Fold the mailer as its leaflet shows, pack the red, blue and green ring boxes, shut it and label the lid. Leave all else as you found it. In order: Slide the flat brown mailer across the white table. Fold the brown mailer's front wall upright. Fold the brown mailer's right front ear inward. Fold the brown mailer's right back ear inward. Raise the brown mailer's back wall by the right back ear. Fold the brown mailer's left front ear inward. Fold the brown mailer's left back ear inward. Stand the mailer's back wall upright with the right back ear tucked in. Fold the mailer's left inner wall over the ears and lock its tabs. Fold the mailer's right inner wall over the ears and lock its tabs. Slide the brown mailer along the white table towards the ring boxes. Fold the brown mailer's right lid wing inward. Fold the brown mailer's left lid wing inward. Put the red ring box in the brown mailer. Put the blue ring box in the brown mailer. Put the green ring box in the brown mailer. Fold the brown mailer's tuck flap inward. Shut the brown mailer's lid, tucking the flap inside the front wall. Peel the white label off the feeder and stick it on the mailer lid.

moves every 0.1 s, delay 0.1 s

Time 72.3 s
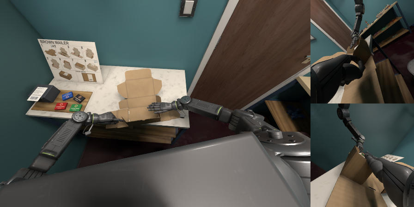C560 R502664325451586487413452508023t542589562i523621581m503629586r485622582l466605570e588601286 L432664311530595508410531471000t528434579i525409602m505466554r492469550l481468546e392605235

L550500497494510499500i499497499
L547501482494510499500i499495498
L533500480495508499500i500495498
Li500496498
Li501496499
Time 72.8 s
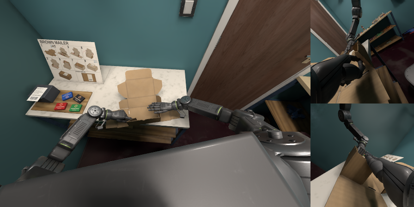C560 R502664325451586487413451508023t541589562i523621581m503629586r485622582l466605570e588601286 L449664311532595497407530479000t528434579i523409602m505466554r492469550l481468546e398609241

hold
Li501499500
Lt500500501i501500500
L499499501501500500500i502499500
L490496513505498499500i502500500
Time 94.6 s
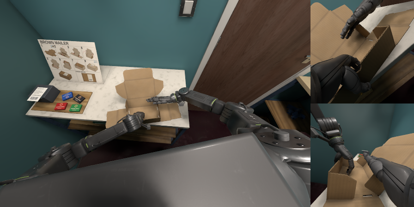C560 R499656330448572455415457530025t547587562i523621581m503629585r486618587l467604570e581600293 L474663311500600491490491401038t513483604i518429605m503437605r490440602l477439592e406611253

R500518488522500505500l499500500
R499519489520500504500l499499501
R499519491518500504500l499498502
R499519493516500503500l499498503
R499515495l499497504
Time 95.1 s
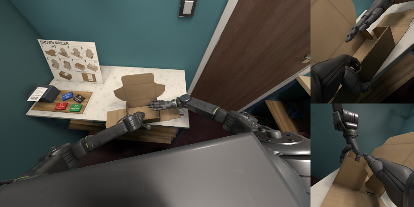C560 R499661326442579479418444515025t547587562i523621581m503629585r486619586l467605568e583605285 L474663311500600491490491401038t513483604i518428605m503437605r490440602l477439592e406611253

hold
R499509499500500500500
Rl498497505
Rt503498501l498496505 Lt500504500m500496500r500492500l500492500
hold
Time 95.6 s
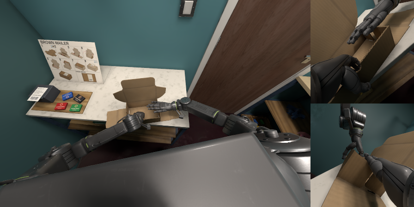C560 R499663326441580488419441509023t544589562i523621581m503629585r486619585l467605569e583606283 L474663311500600491490491401039t513483604i518428605m503437605r490440602l477439592e406611253

Rt504497501l498494507
Rt505497502l498494507
Rt505497502 Le499498504
L498509497t500496500m500504500r500508500l500508500e494489517
Lt500495500e489478530
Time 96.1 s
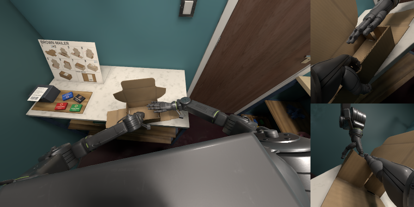C560 R499663326441580488419441508024t544588562i523621581m503629585r486619585l467604571e583606283 L474663311500600491490491401045t513487604i518427605m503433605r490432602l477431592e406611254

Rt504498502 Lt500494500i500508500e487469541
Rt505498502 Le489463546
Rt505497502 Lt500499500i500507500e493460547
R500510499t506497501l497496504 Li500507501e498458547
Rt506497501 Le503457546
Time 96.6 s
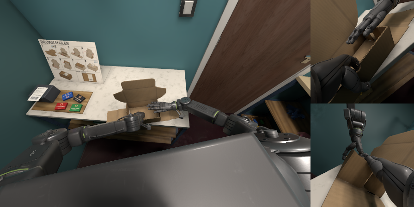C560 R499663326441580489419441508024t546588563i523621581m503629585r486619585l467603572e584606283 L474663311500600491490491401037t513482604i517427604m503438605r490440602l477439592e402600268

L496500495499501501500t500502500i500506501m500498500r500498500l500498500e501463535
Rt506497501 L495489492503503500500t500506501i500503501m500494501r500493500l500493501e495472519
Rt506497501l497496503 L490473490507506500500t500510500i500502500m500491500r500488500l501490500e483476504
Rt506497501r500499500l497495504 L484456492510510499500t500510500i500498500m500492500r500489500l500489499e470472493
Rr499502497l497496503 L476446494511513498500e459464484
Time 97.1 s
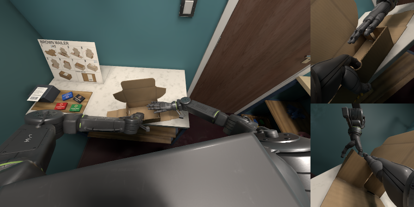C560 R499663326441580488419441508025t548587562i523621581m503629585r486619585l467603572e584606282 L473660309499600495487495401044t513487605i517430605m503433606r490434602l477433593e400587278

Rl498496504 L469444495512516497500e451458474
Rt504497501l499495505 L462452496511518496500l500499500e448456463
Rl499495505 L457465496510521496500e449459452
Rt503498502r500503496 L452480495508522496500e453462444
Rt504497502 L450490495507523496500e460466441
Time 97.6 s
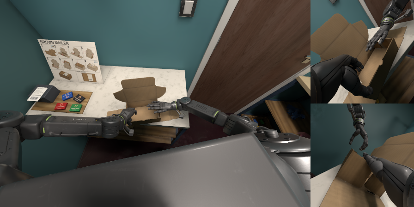C560 R499663326441580488419442509025t548587562i523621581m503629585r485619586l466601573e584606282 L461641308504599510467510406054t513494604i517428605m503428605r490427602l476426592e383572268

Rt502498502 L449496495507524495500e468469443
Rt504497502l499497503e497502501 L449498495507524495500
Rt504498502 L449501496507524495500
Rt504498502 L450502495507523494500
L451507495507523492500
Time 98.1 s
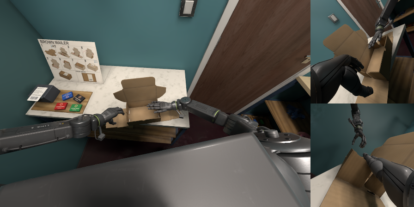C560 R499663326441580488419442509025t548587562i523621581m503629585r485619585l466601573e584606283 L442639306514598517440522423054t513494604i517428605m503428605r490427602l477426592e370559247

Rl499498503 L453512493507522491500
L455517492507521489500
L456521491507520488500
Rr500499500l499497503 L458523492508519487500
Rr500502497 L459523493508519486500
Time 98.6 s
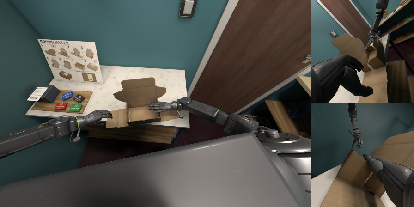C560 R499663326441580488419442508025t546587563i523621581m503629585r485619585l467603572e585605283 L425642305529594520425535444054t513494604i517428605m503428605r490427602l477426592e368561237

L460524494508519486500
Rl498498503 L461523494508519486500
L470518495506515489500
L483511497504509493500
Rt504498501
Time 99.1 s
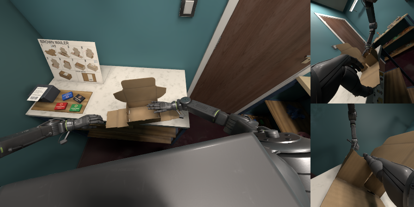C560 R499663326441580488419442509025t547587563i523621581m503629585r486619586l467605570e585605283 L410651302551584520422555469054t513494604i517428605m503428605r490427602l477426592e372572244

Rl498495506
Rl498494506
hold
Rl497495505
Rl497497503
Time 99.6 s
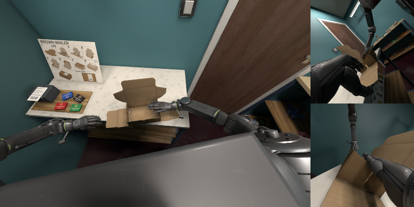C560 R499663326441580488419442508025t547587562i523621581m503629585r486619585l467603572e585605283 L407653301556581519423559475054t513494604i517428605m503428605r490427602l477426592e374574246

L499506498
L492524493500497499500
L488542489500496498500
L492551490500495498500
Rt503498501 L501550494
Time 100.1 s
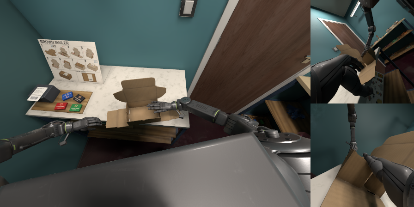C560 R499663326441580488419442508025t547587562i523621581m503629585r486619585l466603571e585605283 L405659300556580520424560473054t513494604i517428605m503428605r490427602l477426592e376578247

L511541499
L517528501
L519511502500500500500
L516495502501500499500
L514484502501500498500
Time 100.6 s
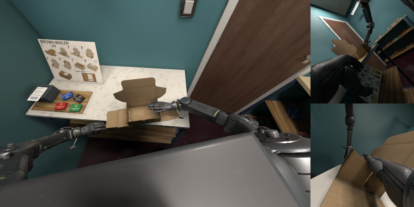C560 R499663326441580488419442508024t546588562i523621581m503629585r486619585l466603571e585605283 L407673298557579522426561471053t513494604i517428605m503429605r490427602l477426592e384591251

L513474504501500498500m500496501
Rt505497501 L516462505501501497500m500493501
L521453507501502496500i500498500m500492501
L527449511501503497500m501491501
Rt503498502 L532449516501505498500i500498500m501491501e485467497
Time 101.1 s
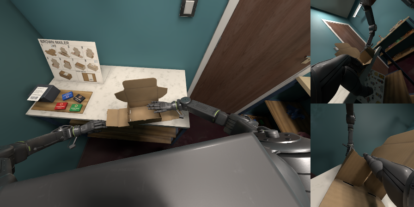C560 R500663326441580488419442508025t546588562i523621581m503629585r486619585l466603571e585605283 L412663299560577523428564472051t513494604i518429605m503432605r490428602l477426592e378583247

Rt505497502r500499500 L535454524500507500500m500492501
Rt503498502r500502497l499496504 L537459530499509501500
Rt504497501 L540466534499510502500i500501500
L543471534499510503500
L547476533499510503500m499499500
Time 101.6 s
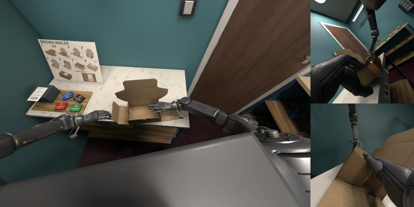C560 R499663326441580488419442509025t546587563i523621581m503629585r486618586l466602572e584606283 L425646308562576517426564479056t513494604i518427605m504424606r490427602l477426592e375573250

Rl499497503 L550482529500508503500m499500499
Rt508496502 L552492521500505500500m499501499
L551502514
Rl499498503 L545513509500501502500i500499500m500502500
Rt503498502 L537519507499500507500m501502500
